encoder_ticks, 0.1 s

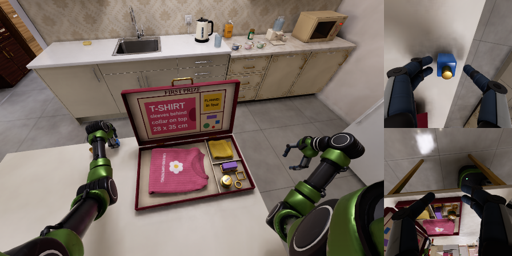R joints 53 18 106 42 -105 147, 428 -522 157, -2 26 -97, -100 -7 0, 50, tips 0 -34 146, 12 33 147, -12 34 147. L joints 19 35 59 10 -50 167, 728 423 37, 8 1 -100, 98 15 8, 59, tips 0 39 145, 12 -37 147, -12 -37 147. Torso joints 616. Base. Head -6 49. Camera 112 -8 819, 65 -6 -75, -10 -100 0
2646,2254,3254,2526,854,3722,50,0,-34,146,12,33,147,-12,34,147,2262,2442,2720,2156,1484,3946,59,0,39,145,12,-37,147,-12,-37,147,616,0,0,2048,1984,2603

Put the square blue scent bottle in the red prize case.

2646,2254,3254,2526,854,3722,50,0,-34,146,12,33,147,-12,34,147,2262,2442,2720,2156,1484,3946,51,0,34,145,12,-33,147,-12,-33,147,616,0,0,2048,1984,2603
